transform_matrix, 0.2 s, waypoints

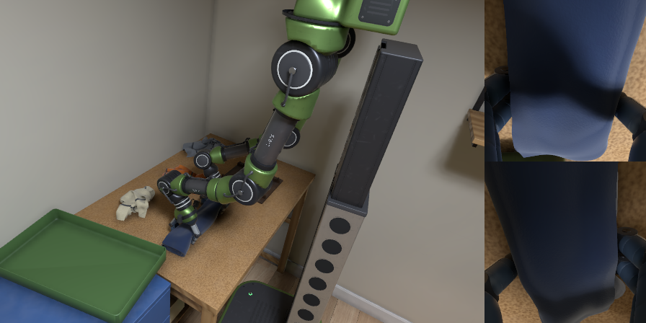R 375 -46 17, 1 0 -100, 99 -14 1, 56, tips 0 -36 145, 12 36 146, -12 37 147. L 397 158 16, 0 0 -100, -99 13 0, 54, tips 0 37 145, 12 -34 146, -12 -33 146. Base. Camera -36 956 939, 25 -81 -52, -92 -37 13
right matrix: 0.136 0.991 0.005 0.375 0.991 -0.136 -0.002 -0.046 -0.001 0.005 -1.000 0.017; gripper: 0.056; thumb: 0.000 -0.036 0.145; index: 0.012 0.036 0.146; middle: -0.012 0.037 0.147
left matrix: -0.133 -0.991 0.001 0.397 -0.991 0.133 -0.004 0.158 0.004 -0.002 -1.000 0.016; gripper: 0.054; thumb: 0.000 0.037 0.145; index: 0.012 -0.034 0.146; middle: -0.012 -0.033 0.146
base: 0.000 0.000 0.000

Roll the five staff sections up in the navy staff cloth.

right matrix: 0.135 0.991 0.013 0.376 0.991 -0.135 0.000 -0.047 0.001 0.012 -1.000 0.016; gripper: 0.053; thumb: 0.000 -0.035 0.145; index: 0.012 0.035 0.146; middle: -0.012 0.035 0.147
left matrix: -0.134 -0.991 0.000 0.398 -0.991 0.134 -0.004 0.158 0.004 -0.001 -1.000 0.016; gripper: 0.051; thumb: 0.000 0.035 0.145
